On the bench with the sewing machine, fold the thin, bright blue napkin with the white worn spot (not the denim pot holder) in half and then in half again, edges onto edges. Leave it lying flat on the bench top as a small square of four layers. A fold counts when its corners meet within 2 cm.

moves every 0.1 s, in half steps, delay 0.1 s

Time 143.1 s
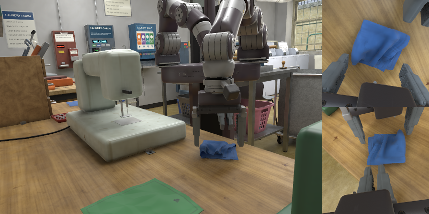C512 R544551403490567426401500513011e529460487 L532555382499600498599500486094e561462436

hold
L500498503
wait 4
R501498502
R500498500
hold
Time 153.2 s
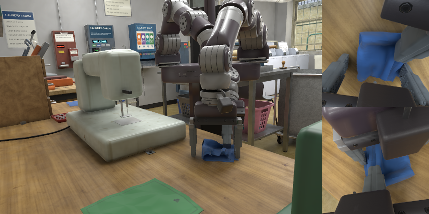C512 R540559389482568429403500524000e532469474 L530561381499600496598501481094e560468435

R504500512
hold
hold
hold
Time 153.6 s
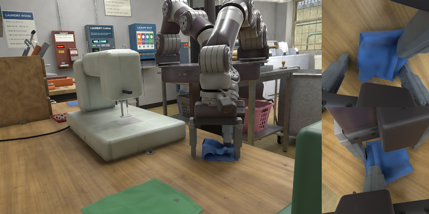C512 R541559391482568429403500524000e532469475 L530561381499600496598501481094e560468435

R501502502
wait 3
L499498496500500503500
L497490490495502504500
L493486469490502503500
L490486456485504504500
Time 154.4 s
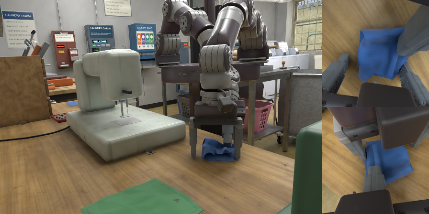C512 R541559390482568429403500524000e532469475 L530561380498600495598501481094e560468435

L489492455485504504500
L490494462487504503500
L495496478491502502500
hold
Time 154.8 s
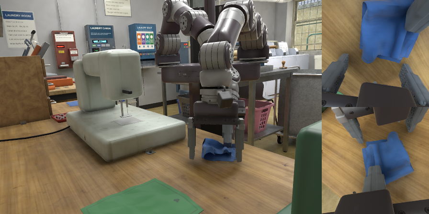C512 R541559391482568429403500524000e532469475 L528559372496599487598501478094e560472434

hold
hold
L510498500499500498491
L520498499500502497500
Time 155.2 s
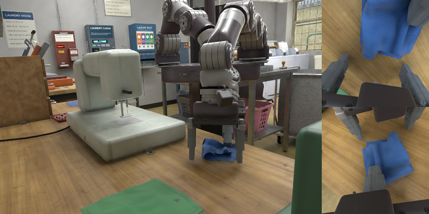C512 R541559391482568429403500524000e532469475 L527559370495599484597502478094e560472434

L527496498
L526496500500502497491
L516498500
L506498501500500500491
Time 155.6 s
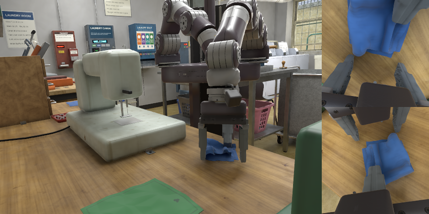C512 R541559391482568429403500524000e532469475 L532559369496599485597500477076e562470433

hold
L500498503500500500491
hold
L500498503500500500491
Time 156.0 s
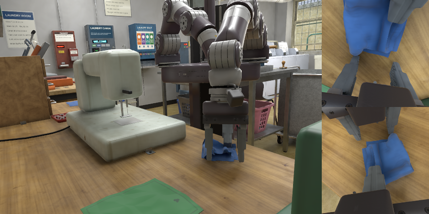C512 R541559391482568429403500524000e532469475 L533559369496599485597500477058e563470433

hold
L501498502500500500491
hold
L500498503500500500491
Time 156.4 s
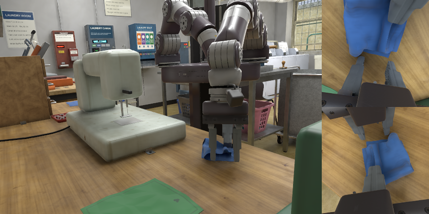C512 R541559391482568429403500524000e532469475 L533559369496599485597500476040e563470433

L498498501
L498498501499500498491
hold
L501498502500500500493
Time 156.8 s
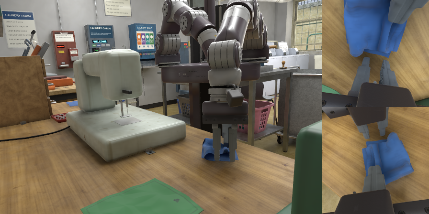C512 R541559391482568429403500524000e532469475 L533559369497599485597499476022e563470433

hold
L501500504
L502506509
L502510509
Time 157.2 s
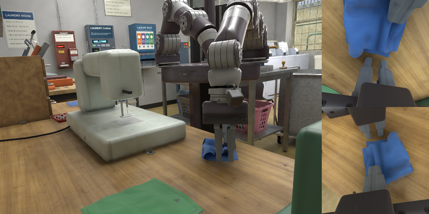C512 R541559391482568429403500524000e532469475 L533559369497599485597500476015e563470433

hold
hold
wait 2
L501500502
L501502502
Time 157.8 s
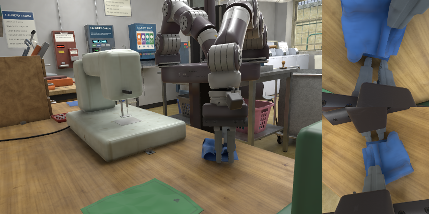C512 R541559391482568429403500524000e532469475 L533560370497599485597500476015e563470433

L500504503
L498502501
hold
hold
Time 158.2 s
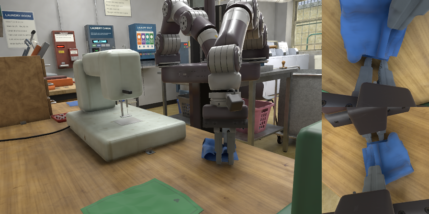C512 R541559391482568429403500524000e532469475 L533561370497599485597499476015e562470433

hold
L501500502
hold
L501502502
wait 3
L504502505
L505502509
L507502512
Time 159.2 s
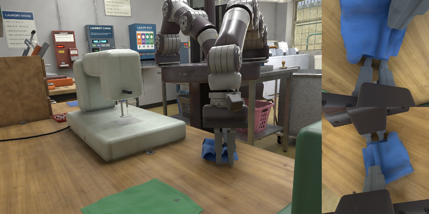C512 R541559391482568429403500524000e532469475 L533561370497599485597500476015e563470433

L507502512
L508502509
L508502509
hold
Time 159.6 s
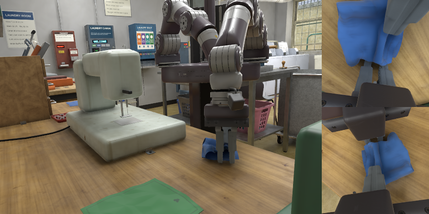C512 R541559391482568429403500524000e532469475 L534561372497599484597500476015e563467433

hold
hold
L500502500
L497502497
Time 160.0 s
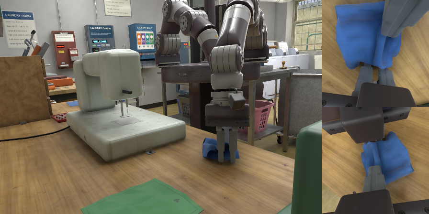C512 R541559391482568429403500524000e532469475 L535561372497599485597500476015e563466433

L495502494
L496502493
L496502493
hold
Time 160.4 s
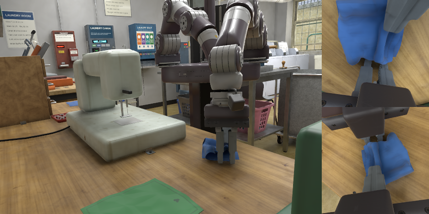C512 R541559391482568429403500524000e532469475 L534561371497599485597500476015e563469433

hold
hold
L503492500500494500500
L507484499500486500500
L512482496498476501500
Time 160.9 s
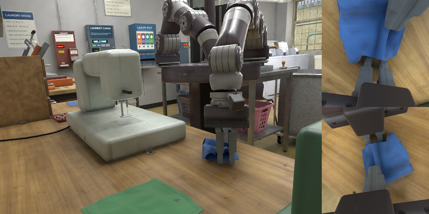C512 R541559391482568429403500524000e532469475 L534561370497599485598500478015e563469433

R500500503 L516486495498468501500
L516490495500466500500
L515492496500470500500
L509494498500482500500
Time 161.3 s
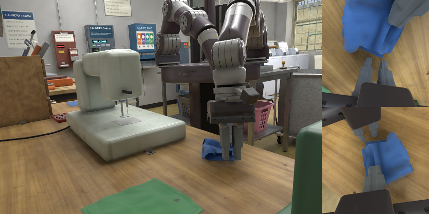C512 R541559391482568429403500524000e532469475 L537558369499599484600500496015e564468433

R500502503
hold
L500498503
L500498503500498500515
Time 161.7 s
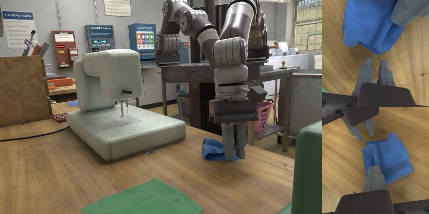C512 R541559391482568429403500524000e532469475 L538558368501599484600500507015e564468433

L504498505500488500500
L505498506497478500500
L506496508497472500500
L506496508499468498500
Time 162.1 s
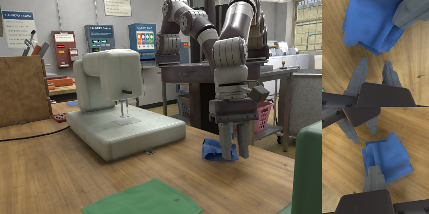C512 R541559391482568429403500524000e532469475 L539558369502599484599500515030e564467433

L509496508499466498500
L508496509499466498500
L508496509499468498500
L508498509499468498500
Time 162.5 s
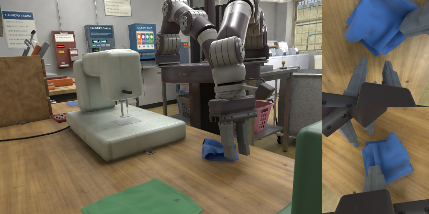C512 R541559391482568429403500524000e532469475 L540557370506598484594500535030e563466434

L509498508498468501500
L508496509498468501500
L506496508499472498500
L505496506499476498500
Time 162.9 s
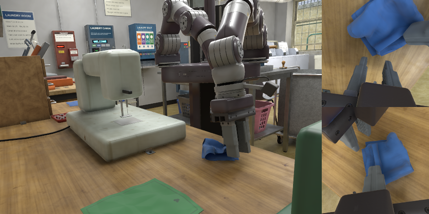C512 R541559391482568429403500524000e532469475 L542557372510598485581501559030e563465434

L503498503500486500500
hold
hold
L500498503
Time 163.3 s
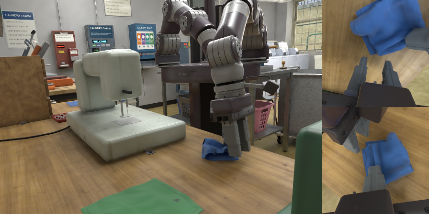C512 R541559391482568429403500524000e532469475 L542557372513598486574500568030e563465434

hold
L496504508
L495510512499502498500
L496516511
L498516507
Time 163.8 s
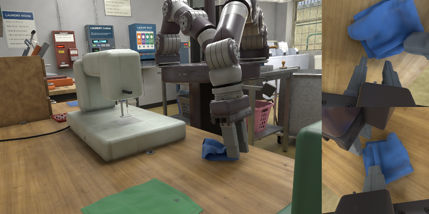C512 R541559391482568429403500524000e532469475 L542558374513598485574500567030e562465434

L500510503
hold
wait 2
L501500502
L501504502
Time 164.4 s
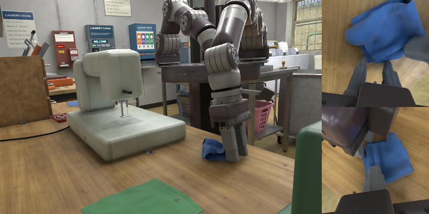C512 R541559391482568429403500524000e532469475 L542560374513598485574500567030e562467434

L501508502
L500508500
L501508502
hold
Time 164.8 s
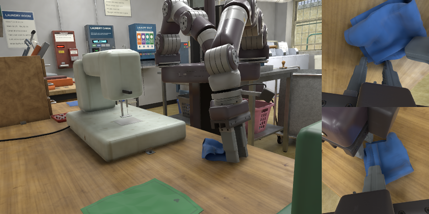C512 R541559391482568429403500524000e532469475 L542561374513598485574500567030e562467434

hold
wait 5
R501486504501498502500 L501506502
R502472512
R499468524
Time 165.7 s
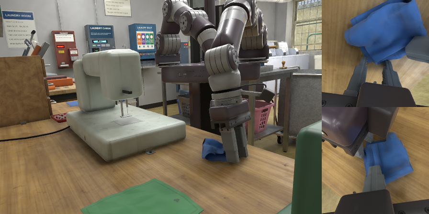C512 R541558391482569429403500524000e532468476 L542561374513598486574500567030e562468434

R496476537
R496482537
R497488534
R496494521
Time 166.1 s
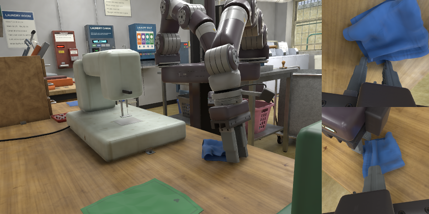C512 R541553397483569429403500523000e531462481 L542561374513598486574500567030e562468434

hold
hold
hold
L501506502500500500491
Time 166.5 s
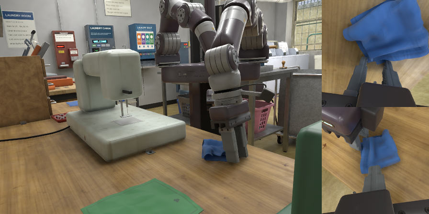C512 R540552400483569429403499523000e531461482 L542561374513598486574500567030e562468434

L503506503
L507506505500500500493
L507506505
L505504506
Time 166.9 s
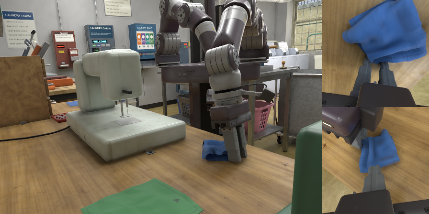C512 R540552400482569429403499524000e531461482 L542561374513598486575500567018e562467434

L505506506
hold
hold
L503498503
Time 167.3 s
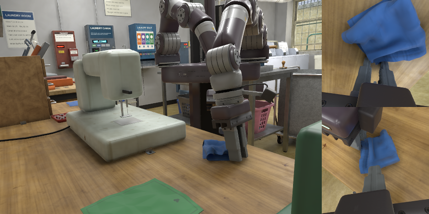C512 R540552400482569429403499524000e531461482 L543561374513598486574500567018e562466434

L503490503
L501482502
L500478503
hold
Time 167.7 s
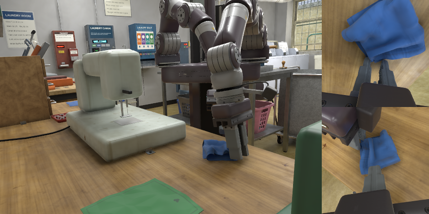C512 R540553400483569429403499524000e531461482 L543559374513598486574500567018e562465434

hold
L498498501
hold
hold
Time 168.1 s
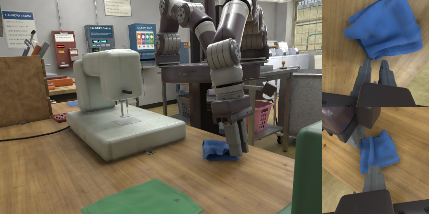C512 R540552400482569429403499524000e531461482 L543558375513598486574500567018e562464435

hold
L491488505504510505540
L484480508509520508540
L479474509512526508540
L480476511512528508540
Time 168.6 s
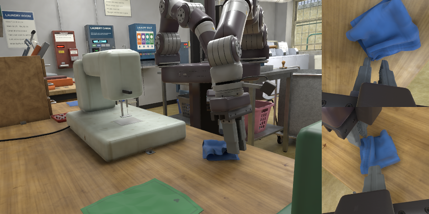C512 R540552400482569429403499524000e531461482 L542557375511599487578500563018e563462435

L482482512511530507540
L482486512508532506540
L486492514505534503540
L489496514503532500536
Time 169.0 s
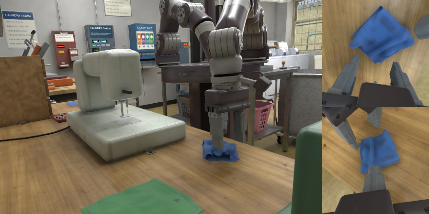C512 R540552400482569429403499524000e531461482 L537552377503600495590500543058e563461435

L489498514502532499500
L490498513500532500500
L492498512501530502500
L493498511501526502500
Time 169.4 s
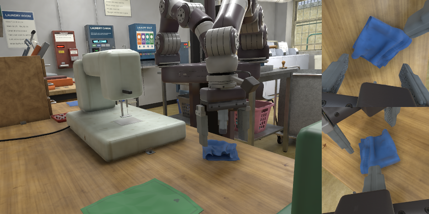C512 R540552400482569429403499524000e531461482 L535552379502600496597499523094e562460436

L495498507500516500500
hold
hold
hold
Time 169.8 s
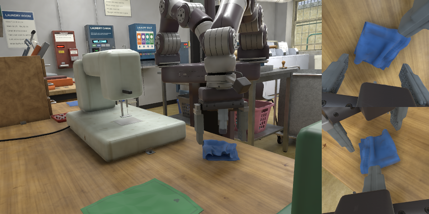C512 R540552400482569429403499524000e531461482 L534552381501600496600500507094e562459436

R490496498497498500513 L510502497500510500500
R480494491 L519504492500522497500
R473494486500498500500 L525504490499530496500
R469494484500498500500 L524506488498530494500
R470494486500496500500 L516516492497522497500
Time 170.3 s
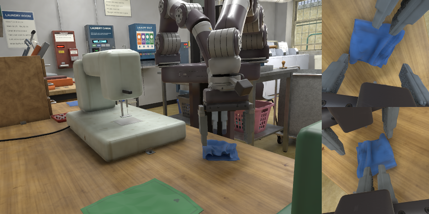C512 R537552398483568429403500522013e528461482 L537553379501600496600498494094e563460435

R470494486 L505524496499514498500
R474498487 L497528503
R481504490 L494526505
R489502493499500498500 L495516504
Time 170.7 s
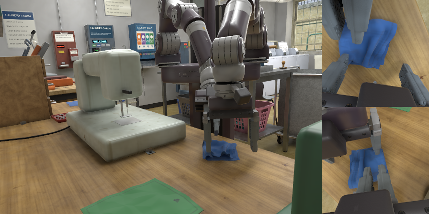C512 R531551394485568428402500520013e524461481 L539558378503600495598497482094e564464434

hold
R500498503
hold
hold
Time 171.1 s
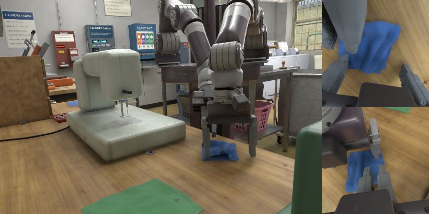C512 R530552393485568428402500520013e524462481 L538560378503600495598497482094e563466434

L500502500
L500506500
L501508502
L501506502
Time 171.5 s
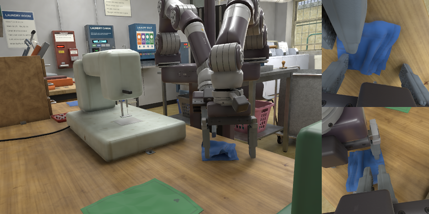C512 R530552393485568428402500520013e524462481 L538561378502600495598497482094e563466434

hold
L501506502
hold
hold
R499506498 L503508503
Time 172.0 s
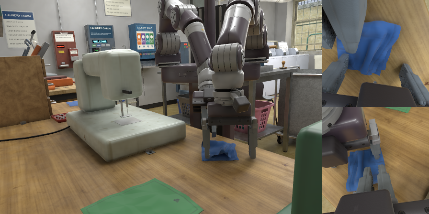C512 R530552393485568428402500520013e524462481 L538561378501600495598498482094e563467433

R496514495
R496520498
R497520500
R498518501
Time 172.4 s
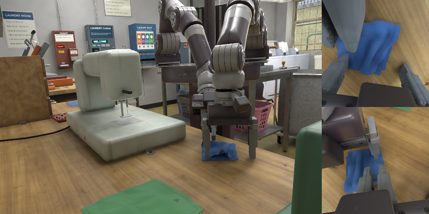C512 R529555393485568428402500520013e524465480 L538561378501600495598498482094e564467433

R500516500
hold
R500502503
R500500503
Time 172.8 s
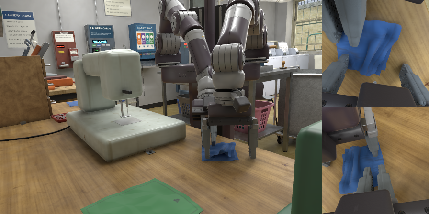C512 R529558392485568428402500521013e524468479 L538561378501600495598498482094e564467433

hold
L501508502
R498502501
R498504501
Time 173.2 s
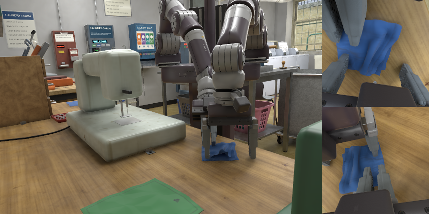C512 R529558393485568428402500520013e524468479 L538561378501600495598498482094e564467433

hold
R501502502
R500500500
hold
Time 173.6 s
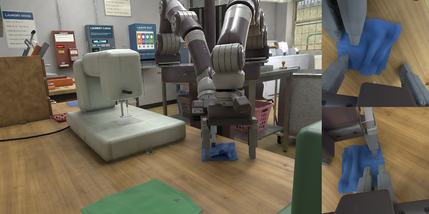C512 R529559393485568428402500520013e524469479 L538561378501600495598498482094e564467433

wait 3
R500504500
hold
R500504503501500502500
hold
hold
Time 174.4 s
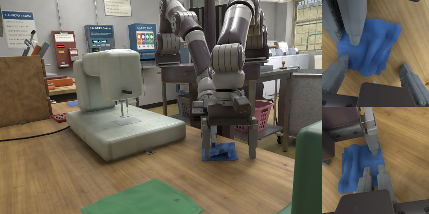C512 R529559393485568428402500521013e524469479 L538561378501600495598498482094e564467433

R502486506
R506468513502498499500
R520466525
R533478537
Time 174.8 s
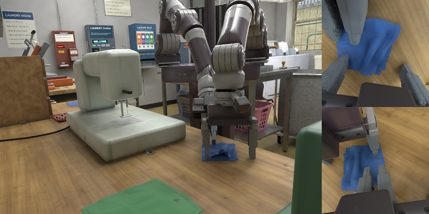C512 R530556394485568428402500520013e524466480 L538561378501600495598498482094e564467433

R536486541
R531490534e517480515 Le494508502
R518494519
hold
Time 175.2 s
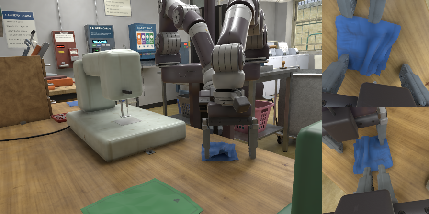C512 R536553401486568428402500520013e527461485 L538561378501600495598498482094e564467433

R501498502 L503510503
hold
L503506503
L503496503
L501484504
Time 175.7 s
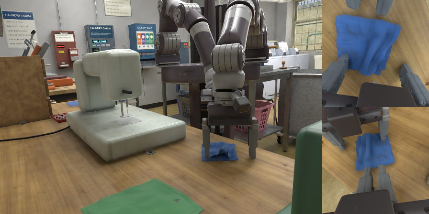C512 R537552402486568428402500520013e527460485 L538561378501600495598498482094e564467433

L494472508499494498500
L485468510500488500500
L483474511501484502500
L482484510501486502500
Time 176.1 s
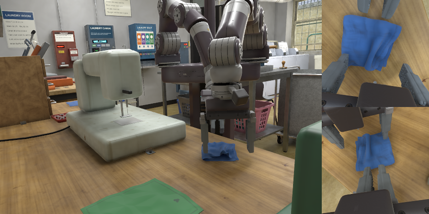C512 R537552402486568428402500520013e527460485 L536557378502600495599498486094e563464435

L488492507501490502500
hold
hold
hold
